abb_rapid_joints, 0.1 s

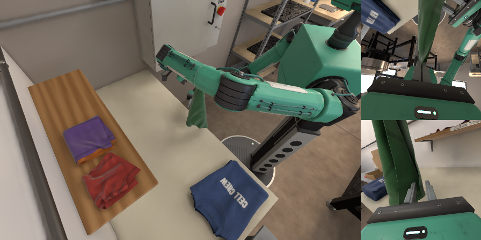R joints 22 15 -37 81 111 -49 -88, 580 55 957, 15 99 -4, 99 -15 0, 25. L joints 105 18 -116 69 150 -108 51, 562 100 1206, -76 -8 -65, 9 -100 1, 2. Torso joints 778. Base. Camera 553 746 1776, 7 -58 -81, -98 -20 5
T_ROB_R: MoveAbsJ [21.7,15.2,-37.2,81.4,111.3,-48.9,-87.5], vmax, fine, tool0;
T_ROB_R: g_MoveTo 24.6;
T_ROB_L: MoveAbsJ [104.7,18.1,-116.2,68.9,149.6,-108.0,51.2], vmax, fine, tool0;
T_ROB_L: g_MoveTo 2.0;
Set_torso [777.6];
Set_base [0.0,0.0,0.0];

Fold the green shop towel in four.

T_ROB_L: MoveAbsJ [104.7,18.1,-116.2,68.9,149.6,-108.0,51.3], vmax, fine, tool0;
T_ROB_L: g_MoveTo 0.0;
